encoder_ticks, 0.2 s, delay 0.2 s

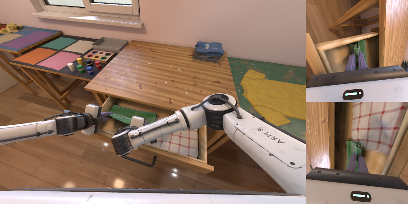R joints 68 -7 -110 92 32 -98 34, 432 49 761, 64 -18 -75, -72 20 -66, 8. L joints 64 67 -103 117 16 -39 -18, 490 257 762, 64 -18 -75, 72 -21 66, 9. Torso joints 341. Base. Camera 147 1 1304, 63 1 -77, 1 -100 0
2818,1968,792,3093,2412,933,2436,8,2771,2811,880,3382,2232,1601,1847,9,341,0,0,2048

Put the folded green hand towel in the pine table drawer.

2797,1969,803,3091,2431,949,2431,5,2788,2815,852,3385,2290,1593,1809,6,341,0,0,2048
